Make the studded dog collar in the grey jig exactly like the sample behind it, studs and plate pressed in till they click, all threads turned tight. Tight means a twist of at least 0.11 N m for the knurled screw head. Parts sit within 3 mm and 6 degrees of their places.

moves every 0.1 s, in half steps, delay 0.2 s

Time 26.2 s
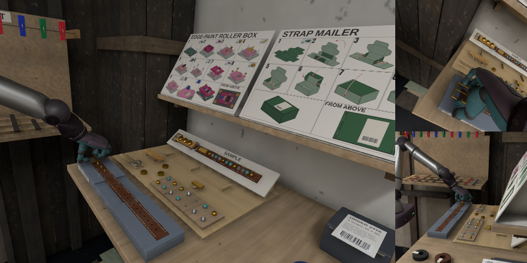C518 R412594435489599513575499566026t517519607i516574607m506545563r490543555l478542551e336500364

R501502497
hold
hold
Rt499507498i501492498
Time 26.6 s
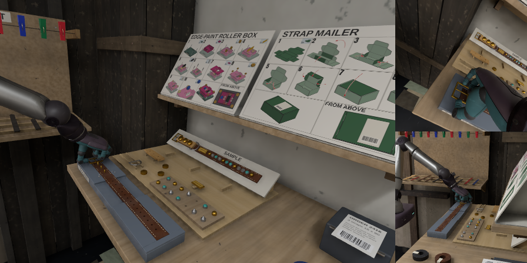C518 R412595435489599513575499566026t517519607i516575608m506545563r490543555l478542551e336500364

Rt500502499i501497499
Rt499499500i500501500
Rt499497501i500503500
hold
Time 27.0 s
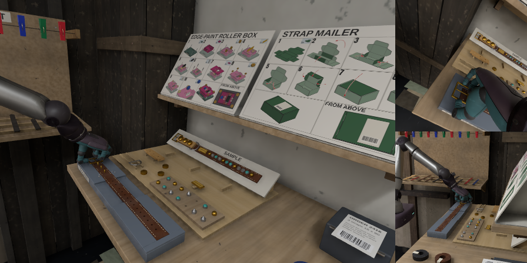C518 R412595435489599513575499566026t517519606i517575608m506545563r490543555l478542551e336500364

Rt499498501
hold
Rt499498501
R501498497
R503488498t499497501
R510478501
R529472505t500499500m500500501r500499501l500500501
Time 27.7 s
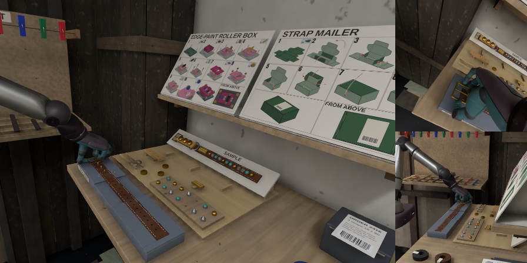C518 R412595435489599513575499566029t516518607i516578608m506545563r490543555l478542551e336501364

R554474510m500499505r500498504l500500503
R585482517m500498507r500497505l500499503
R610490522m500498508r500499506l501498505e574512567
R626496526498500501500m500500506r500500503l501498504e586520578
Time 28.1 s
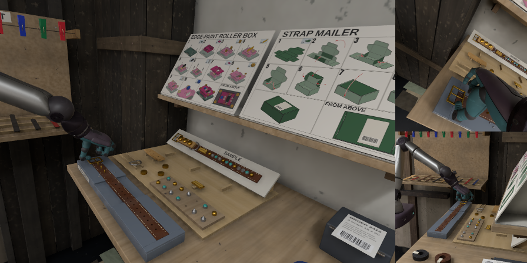C518 R416591436489599513575499566031t516516607i516578608m506545564r490542557l478541552e337501366

R629500526m500500504r500500502l500500503
R611506521r500500502l500500502
R584514515l500500502
R552522507502502499500r500500502
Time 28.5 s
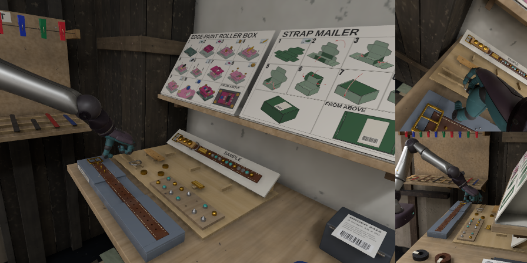C518 R435590441489599512575500566030t516516607i516578608m506544573r490541562l479539557e350504378

R528524503r500500502
R513518501
hold
hold
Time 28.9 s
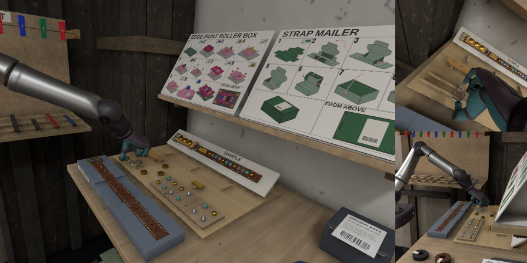C518 R447594443489599512575501566030t516516607i516578608m506543574r490540565l478539559e359508385

hold
hold
R500506496
R500514496
R500518496
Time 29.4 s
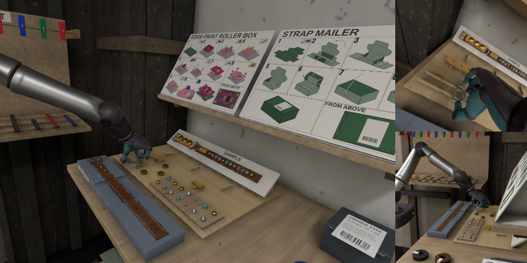C518 R447595443489599512576500565030t516516607i516578608m506543574r490541566l478539559e359508386

R499516498
hold
hold
hold
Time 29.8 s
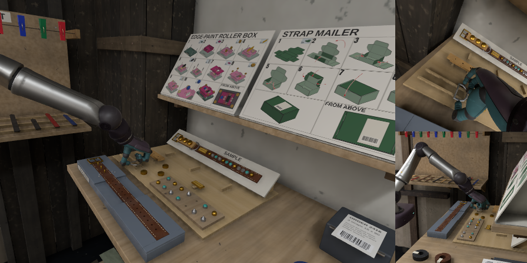C518 R447598443489599512576500565030t516516607i516578608m506543574r490541566l478539559e360509387

Rt500503499i500495500
Rt500504499
Rt501506499i501495500
Rt500503499i500498499
Rt501506499i501495498m500500498r500500498l501500498
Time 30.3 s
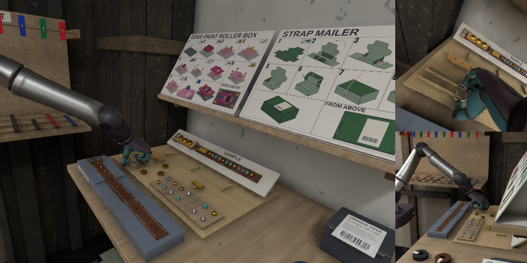C518 R447598443489599512576500565027t516517607i516575608m506543574r490541566l478539559e360509387

Rt500509498i501491497m500500497r500500497
R501498497i501492497m500500497l501500497
R501492497t500510498i501490497m500500497r500500497
R501484497m500500497r500500497l500500498
R500474496m500500497r500500497l500500498
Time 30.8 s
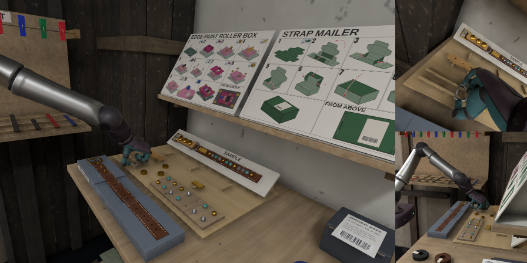C518 R447598443489599512576500565025t516519607i516574607m506543571r490540563l479539557e360509387

R496466491m500500497r500500497l500500498
R490460473
R481460453m500500497r500501497l500501498
R467470419
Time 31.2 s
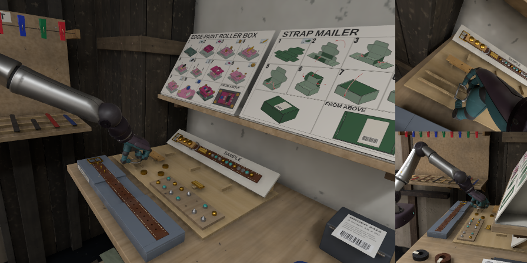C518 R447595443489599512576500565025t516519607i516574608m506543567r490540560l479540554e359508386

R455484393
R449494381m500501498r499501499l500501499e482440388
R451500384e486446383
R459504403e493458397
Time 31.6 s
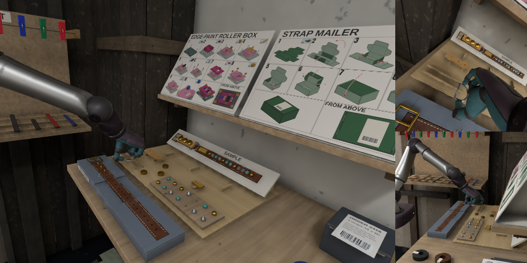C518 R442590432490599513576500565025t516519607i516574608m507543564r490541557l479541552e355501375

R468508425m500501500r500501499l500501499e497472418
R479512449
R487514468
R493512481
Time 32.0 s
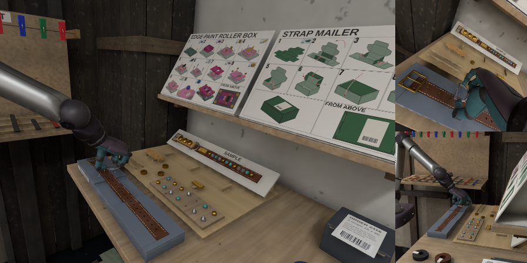C518 R435590415490599513576499565026t516519607i516574608m506545563r490542556l478542551e353493357

hold
hold
hold
R500502500
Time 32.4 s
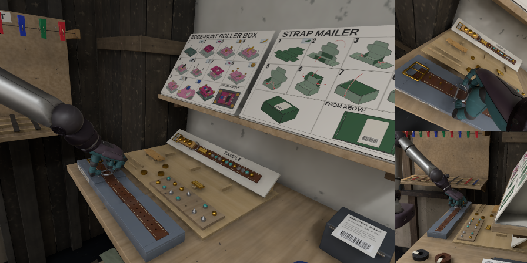C518 R433592411489599512576500565026t516519607i516574608m506545563r490543556l478542551e354492353

R500504500
R500506500
R500508500
R500508500
R499508498
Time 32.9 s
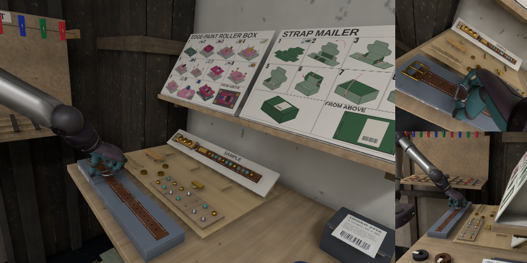C518 R433593411489599512576500565026t516519607i516574608m506545563r490543556l478542551e354492354

R499506498
R499506498
hold
hold
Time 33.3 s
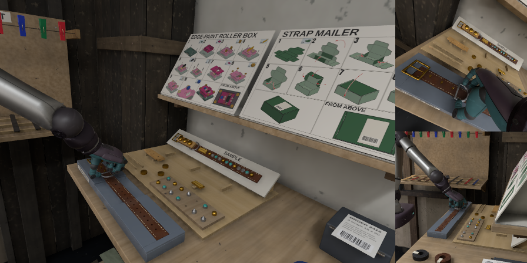C518 R433594412489599512576500565026t516519607i516574607m506545563r490543556l478542551e355492354

hold
hold
Rt500505499i501495499
R499500498t500500501i500499500
Rt499498501i500502500
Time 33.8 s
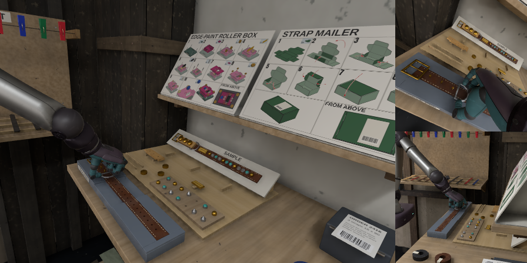C518 R433594411489599512576500565026t516519607i516574608m506545563r490543556l478542551e355492355

Rt499497501i500503500
hold
hold
Rt499498501
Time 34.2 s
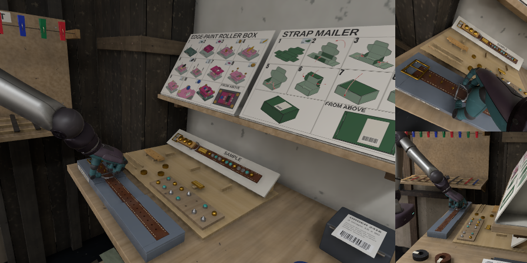C518 R433594411489599512576500565028t516518607i516576608m506545563r490543556l478542551e355492355

Rt499498501
Rt500497501
hold
R500494500
R502484503
R509476518t501498501
R521474536t501500500m500499504r500498502l500499501
R533480562t501504499i500495500m500498511r500498510l501497509
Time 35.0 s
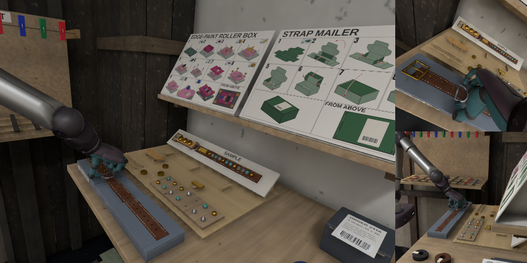C518 R433594412489599512576500566031t515515608i516577608m506545563r490543556l478542551e354493355

R548488588t500505498
R557496606i500495500
R562500615t500503500i500499500r500500502
R562502617t500502500i500497499l500500499e540560605
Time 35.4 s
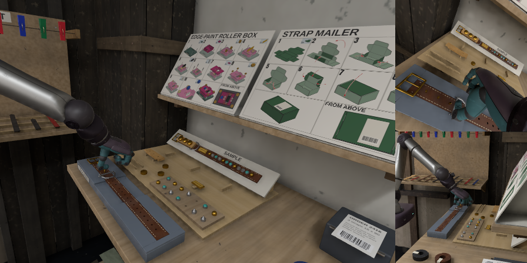C518 R438590421489599512576500565026t516518607i516573608m507543572r490540564l479539558e354496365

R562500617t501503500i500499500l501500500
R562500617t500501499i500497499
R563498616t501501500i500501500l500500501
R557504606
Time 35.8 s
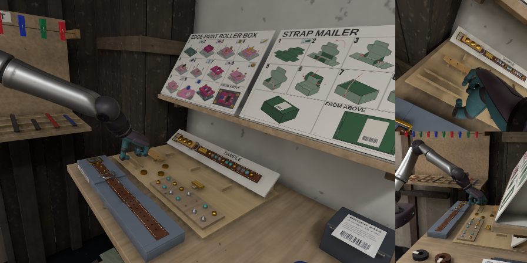C518 R448590440489599512576501566021t516521607i517570607m506543574r490540566l479539559e359506384

R546510587
R531518559
R519522533
R510520515
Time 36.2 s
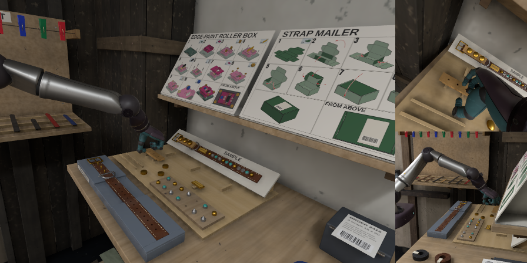C518 R458591459489599512576501566020t517522607i517571607m506543574r490540566l479539560e367518397

R505512504
hold
hold
hold
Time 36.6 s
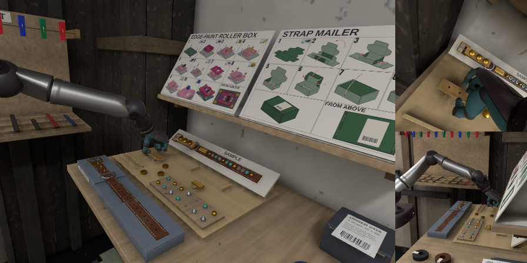C518 R461595463489599512576500565020t517522607i517571607m506543574r490540566l479539560e370522400

R499506498
R499514498
R501518497
R501514497
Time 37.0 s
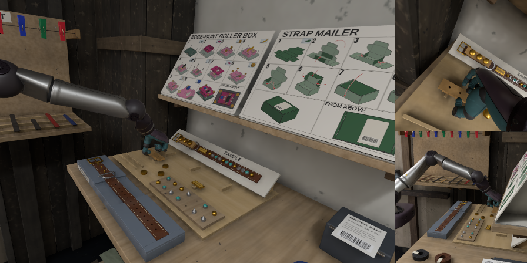C518 R461595464489599512576500565020t517522607i517571607m506543574r490540566l479539560e370522400

R501508497
hold
hold
Rt500505500i500495501
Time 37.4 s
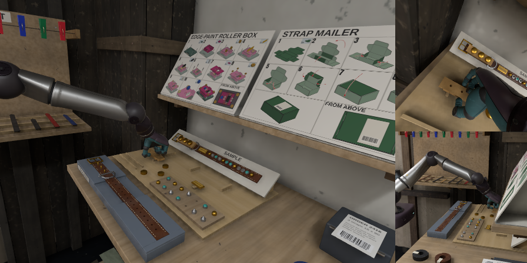C518 R461598464489599512576500565020t517522607i517571607m506543574r490540566l479539560e370523401

hold
Ri501495500
Rt500499499i501498499
Rt500504498i501494497m500500498r500500498l500500498
